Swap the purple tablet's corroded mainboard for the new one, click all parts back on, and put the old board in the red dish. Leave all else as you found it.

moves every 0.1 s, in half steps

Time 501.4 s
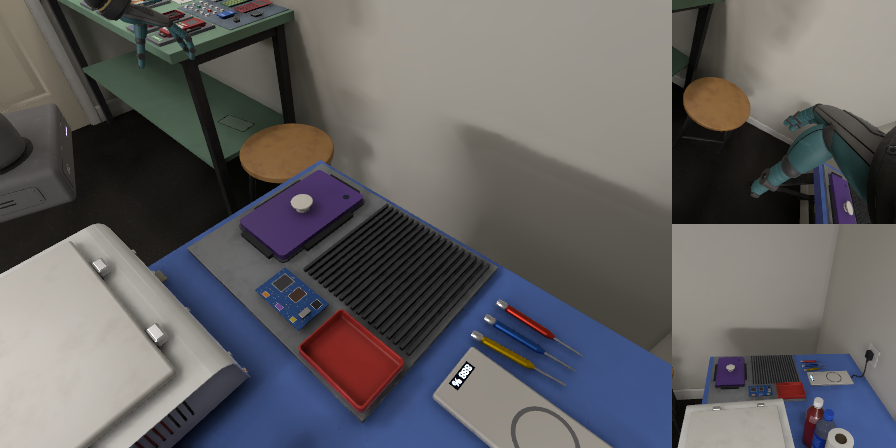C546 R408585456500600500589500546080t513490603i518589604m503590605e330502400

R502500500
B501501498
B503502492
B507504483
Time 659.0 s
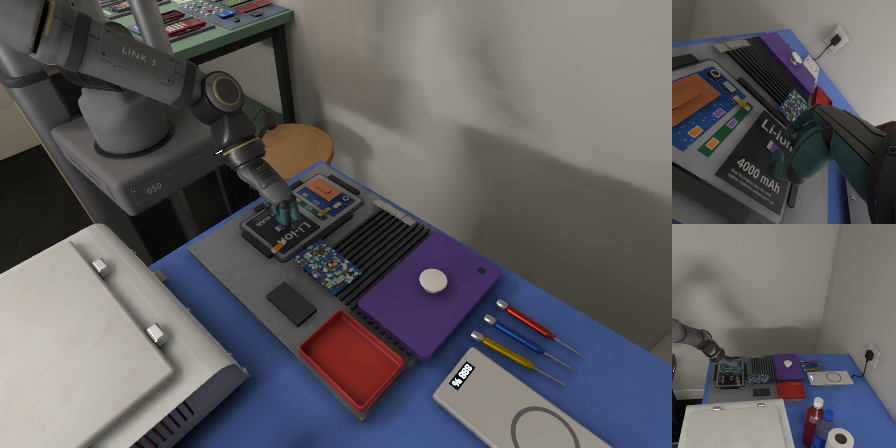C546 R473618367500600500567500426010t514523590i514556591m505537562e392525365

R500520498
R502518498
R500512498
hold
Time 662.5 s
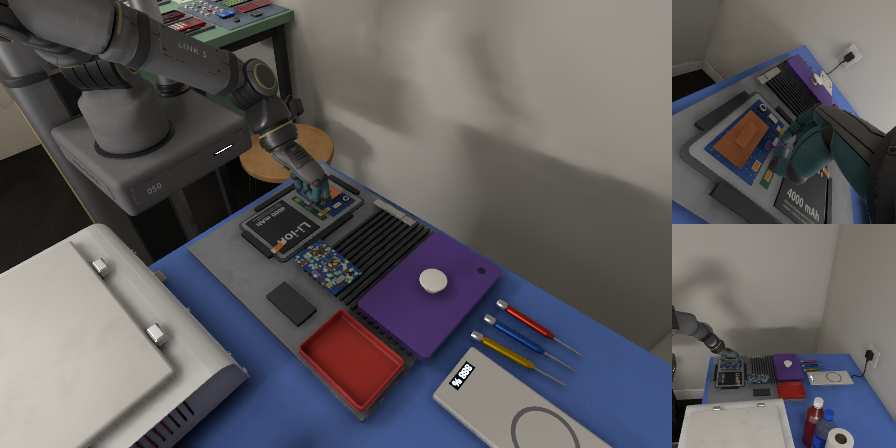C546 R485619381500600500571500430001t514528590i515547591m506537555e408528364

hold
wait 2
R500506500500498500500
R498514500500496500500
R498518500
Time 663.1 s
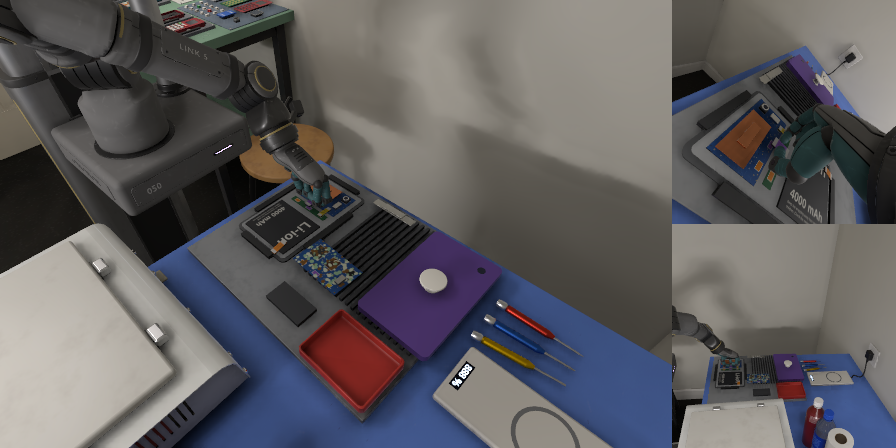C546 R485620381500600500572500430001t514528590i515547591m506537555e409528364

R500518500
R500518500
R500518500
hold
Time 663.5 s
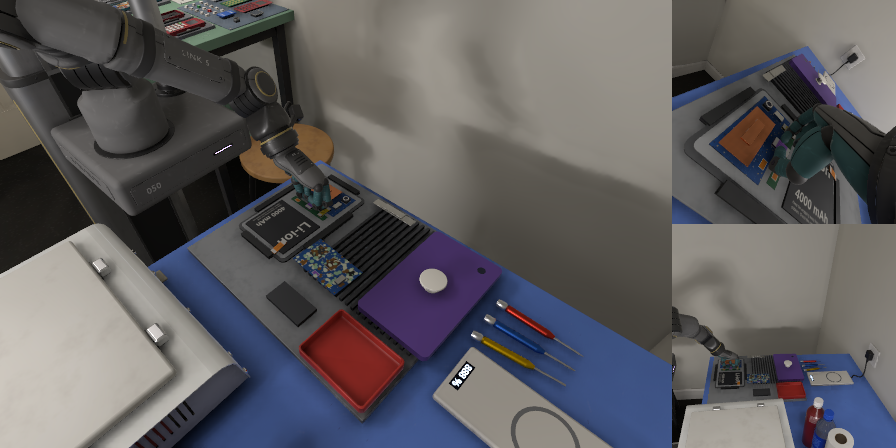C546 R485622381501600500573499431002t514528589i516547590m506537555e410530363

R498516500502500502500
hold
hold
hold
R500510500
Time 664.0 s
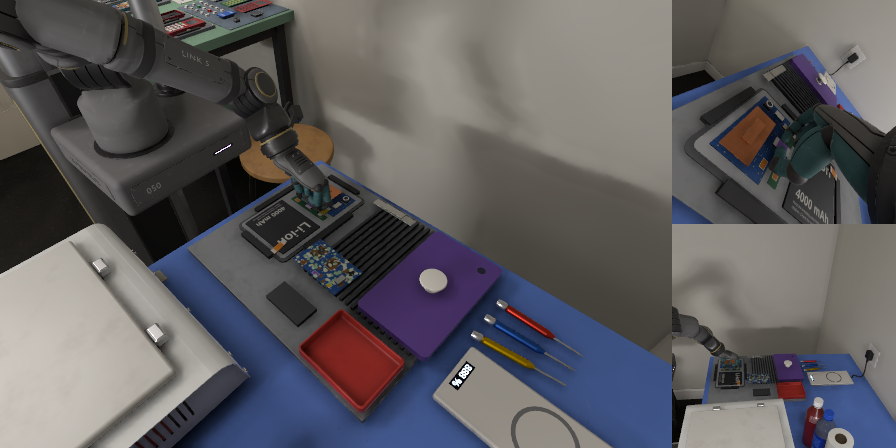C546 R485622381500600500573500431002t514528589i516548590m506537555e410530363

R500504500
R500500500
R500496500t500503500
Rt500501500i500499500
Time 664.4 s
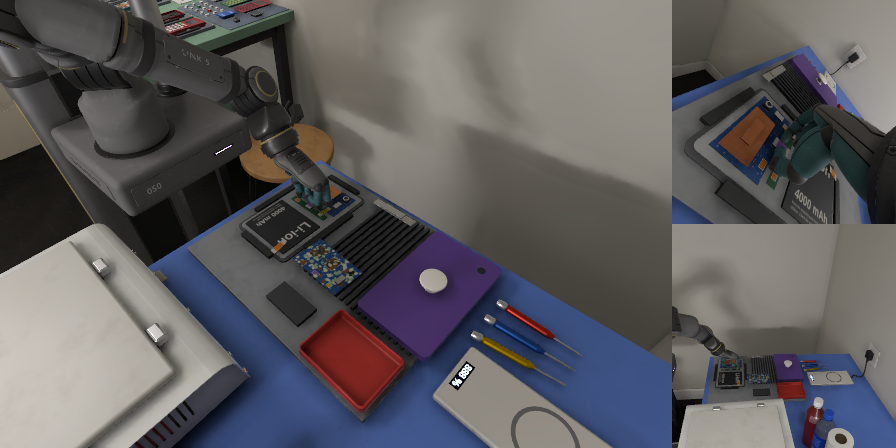C546 R485622381500600500573500431001t514528590i515547591m506537555e410529364

Rt500499499i500501499
Rt500498499i500502499
Rt500497499i500503499
Rt500496500i500503500
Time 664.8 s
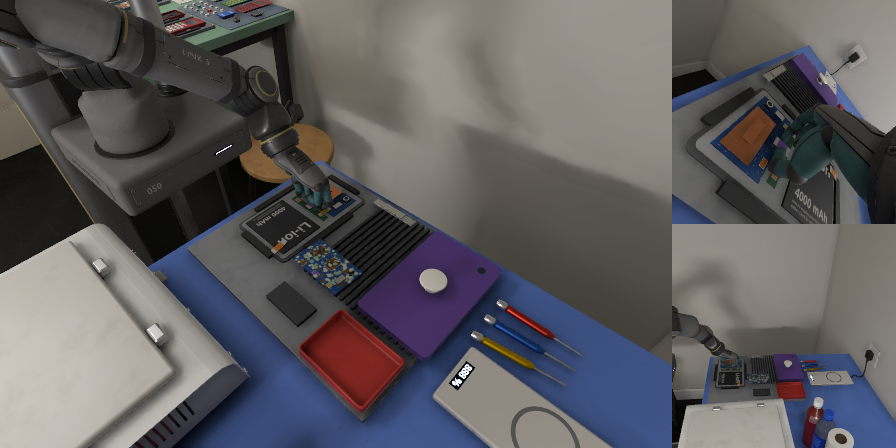C546 R485622381500600501573501431004t514526589i515550590m506537555e410529364

Ri499505500m500500501
Rt500498501i499505501m500500504
R498496498t500499501m500500505
R498482496t500499501m500500505e488494501
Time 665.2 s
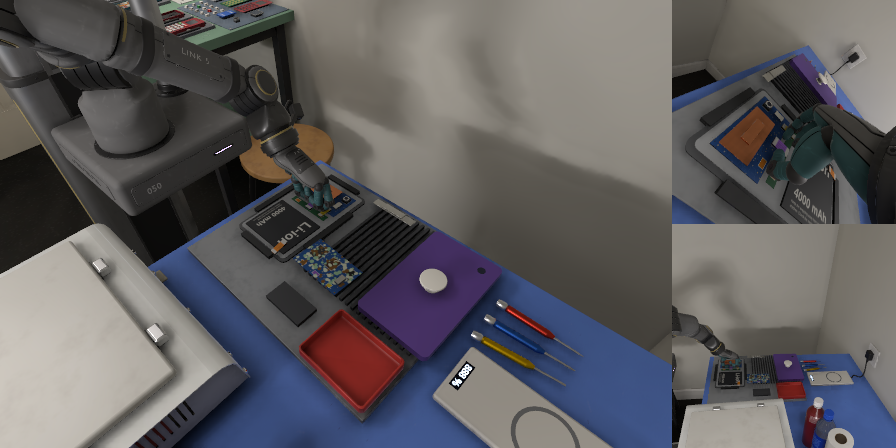C546 R485621381500600501573501431009t514524589i515555591m506536559e409529364

R494470492t500499501i500501501m500500504e474486505
R484468467500498500500t500501500i500498500m500500502
R471476438500496500500t500501501i500500501
R459486414500494500500
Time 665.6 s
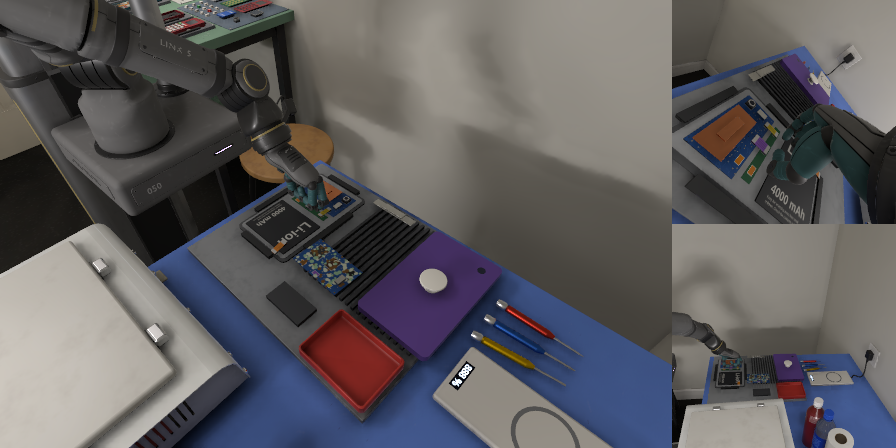C546 R482617375500600501573501432009t514524590i515554592m506536562e403526365

R453494401500492500500i500501500
R453498403500492500500
R457500413
R467504436500496500500
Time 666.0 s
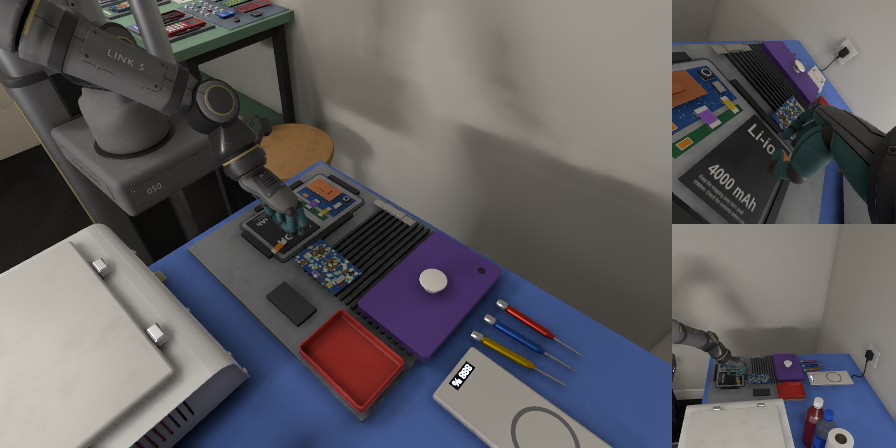C546 R475617360500600501576501435009t514524591i515555591m506536562e390525366

R478510459
hold
hold
hold
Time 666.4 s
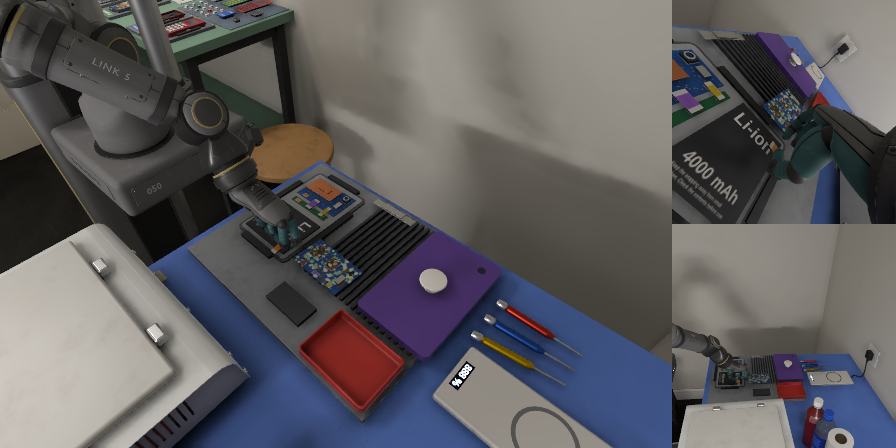C546 R473618356500600501577501436009t514524591i515555591m506536562e387525366

R500500498
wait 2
R500504498498504500500
R500506496498508500500
R502512496498512498500
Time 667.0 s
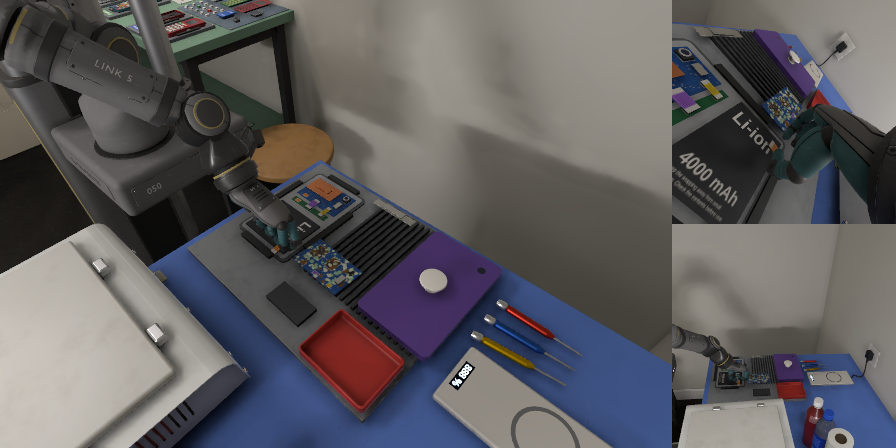C546 R473618356500600500575500434009t514524591i515555591m506536562e388526366

R502514498500512498500
R502516498
R500514498500504500500
hold
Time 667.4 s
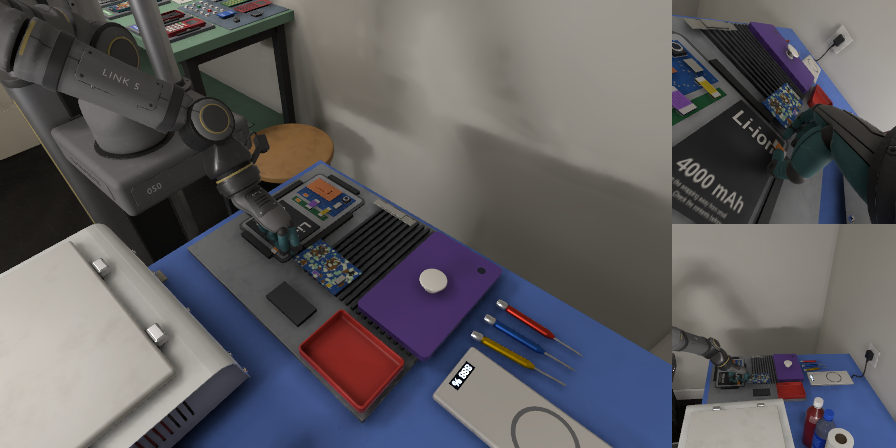C546 R473621356500600500572500430009t514524591i515555591m506536562e389528364

hold
R500502500
hold
Rt500504499i500495500
Rt500504500
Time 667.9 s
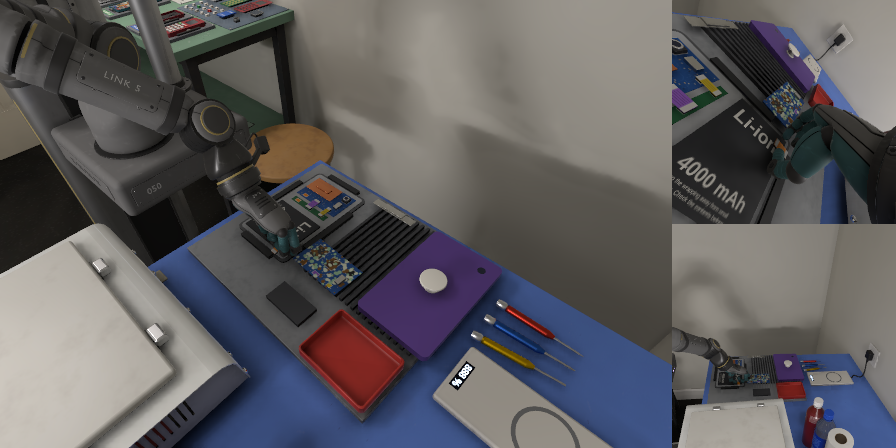C546 R473621356500600500572500430007t514526590i515554592m506536562e389528364

Ri500500501
Ri500501500
Rt500501500
Rt500499500
Rt500498499i500496499
Rt501500498i501495498m500500498
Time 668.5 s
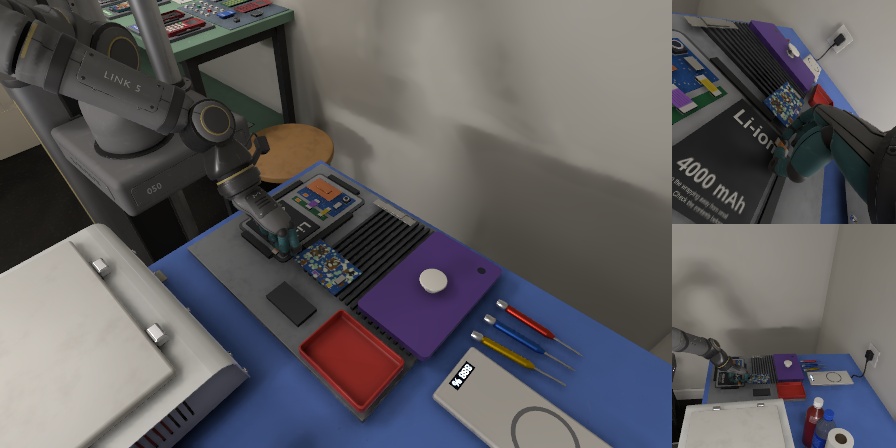C546 R473621356500600500572500430005t514527590i515554592m506536562e389528364

Rm500500497
Rt501502499i501495498
Rt500502500m500500497
Rt500502500i500498500m500500497
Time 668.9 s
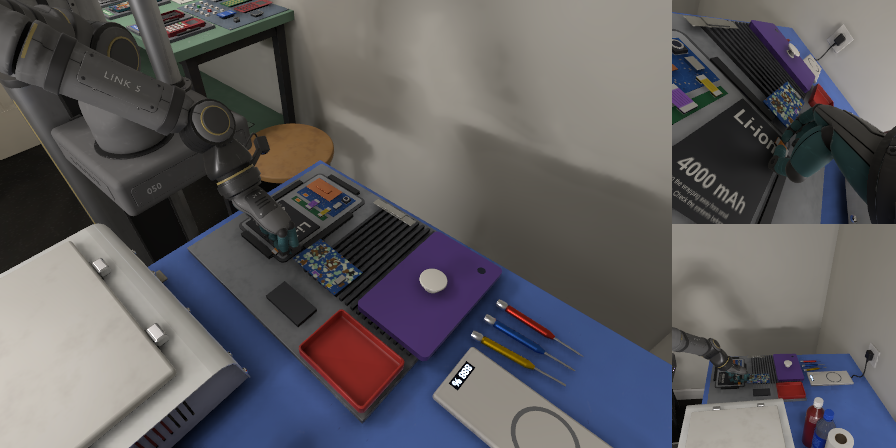C546 R473621356500600500572500430001t515529589i516549590m506536558e389528364

Rt500502502i500498502m500500504
Rt500502501i500497502
Rt500499500i500501500m500500504
Rt500502498i500499498m500501499
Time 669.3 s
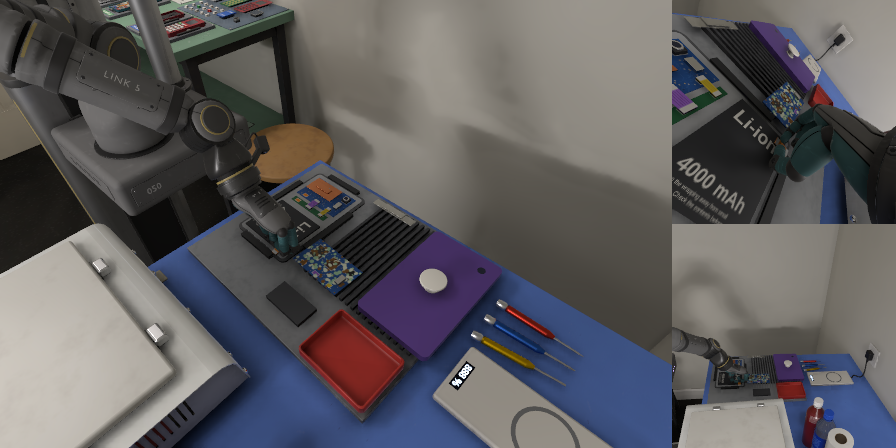C546 R473621356500600500572500430000t515530590i515549591m506536562e389528364

Rm500500497
R500498500t500503499i500497499
R500496500m500500497
R502488506
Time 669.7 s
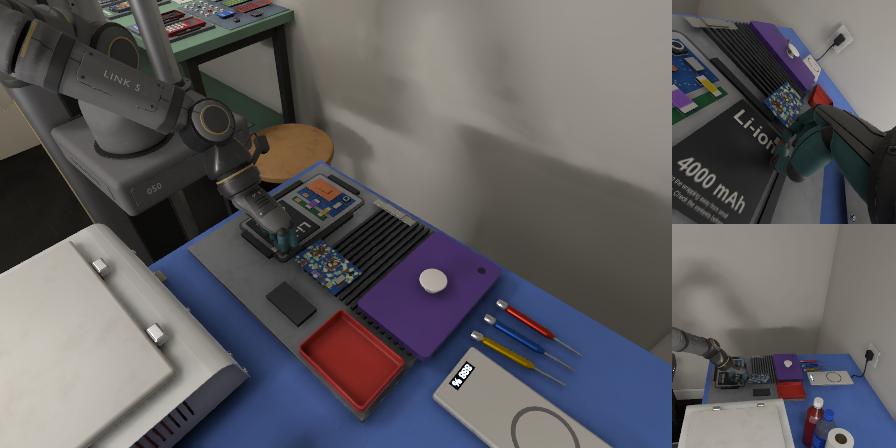C546 R473621356500600500572500430000t515530590i515548591m506537558e389528364

R505482518m500500497
R511484547t500503499
R518492577500502500500m500500498
R522498601m500501498
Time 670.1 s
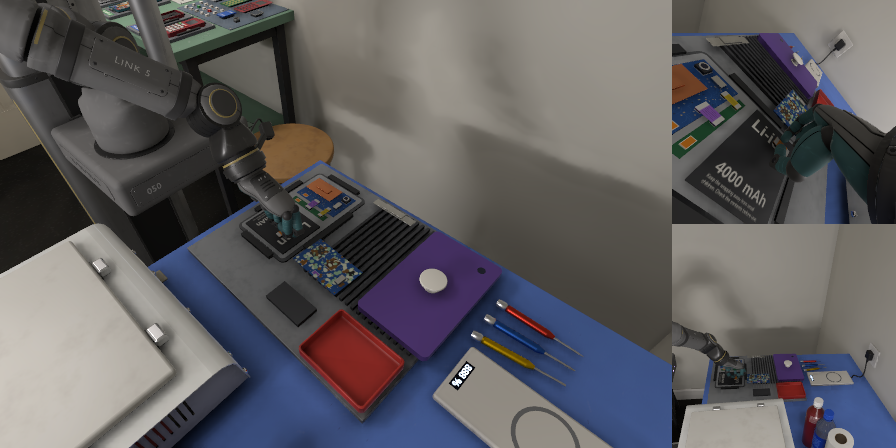C546 R475619364500600500571500430000t515530590i515548591m506537556e391526365

R526500610
R524500607
R521502595e568512496
R516500575e556512497
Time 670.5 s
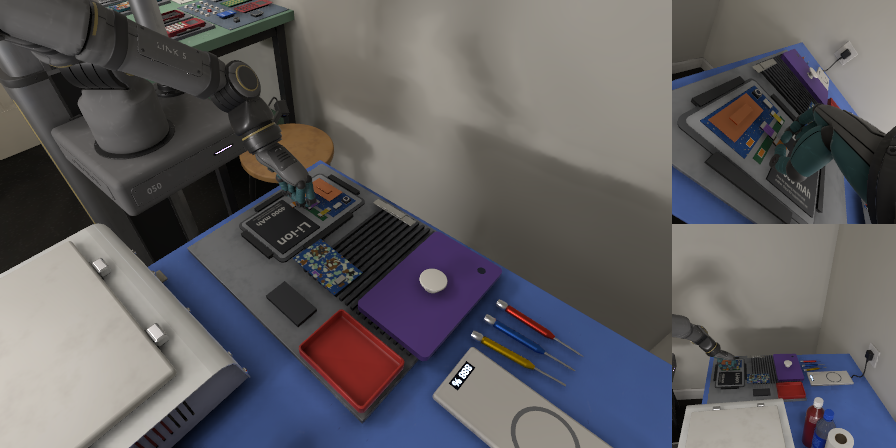C546 R479619381500600499571499430000t515531590i515548591m506537555e402527364

R511500553
R506500530
hold
hold
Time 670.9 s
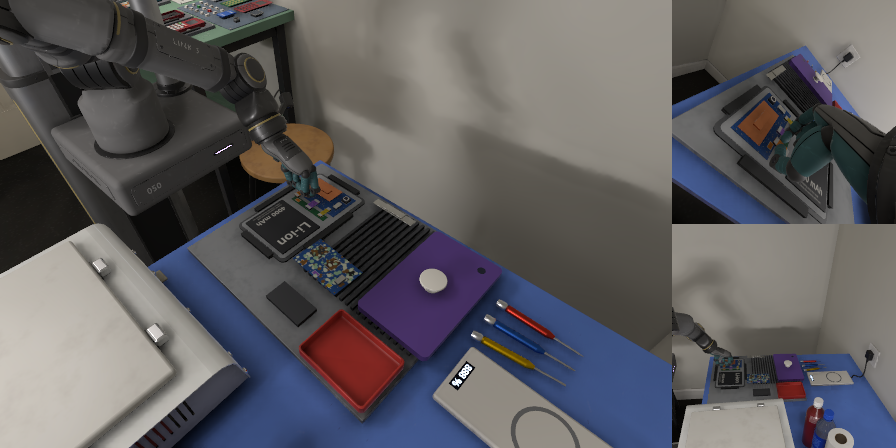C546 R480619387500600500571499430000t515531590i515548591m506537555e407528364

hold
hold
R498508498502496500500
R498514500502494500500
R498520500502494500500
